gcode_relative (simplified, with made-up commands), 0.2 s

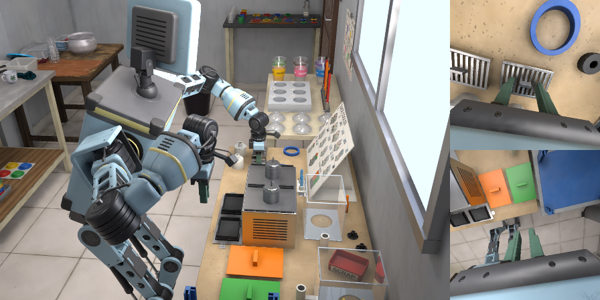R 333 -321 383, 0 0 -100, 0 -100 0, 17. L 436 449 31, 0 0 -100, 4 -100 0, 44. Base. Camera 545 -1314 1109, -13 86 -50, 99 13 -3

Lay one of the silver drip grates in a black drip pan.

T2 G91 G1 X-0.5 Y0.8 Z-0.3 A0.0 B0.0 C0.0 S3.8
